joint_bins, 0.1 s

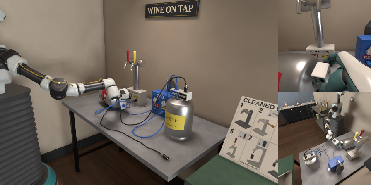R joints 27 58 56 107 -48 -13, 551 -586 861, 46 58 -68, 88 -42 23, 39, tips 16 23 124, 25 77 125, 6 76 125, -10 40 60, -21 40 55. Torso joints 281. Base. Camera -569 -1419 1363, 81 49 -32, 52 -86 1

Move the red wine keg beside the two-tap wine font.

128 128 128 128 128 128 64 128 128 128 128 128 128 128 128 128 128 128 128 128 128 128 128 128 128 128
